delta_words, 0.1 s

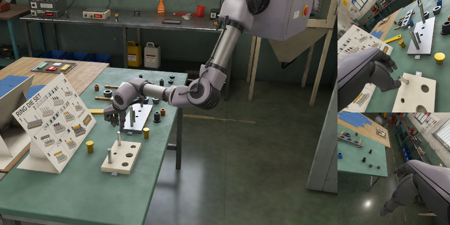R 345 493 1912, 0 100 0, -77 0 63, 96, tips 15 -12 123, 26 105 124, 5 106 125, -16 106 122, -40 102 103. L -207 745 1227, 0 100 1, 58 0 -82, 32, tips 15 -23 125, 23 -71 126, 5 -70 126, -11 -40 66, -27 -38 59. Base. Camera 869, 1 48 88, 100 -2 0

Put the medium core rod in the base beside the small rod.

R right 0 L left 1 down 2 near 1 tipaway 0t500500500i500500500m500500500r500500500l500500500 B500500500
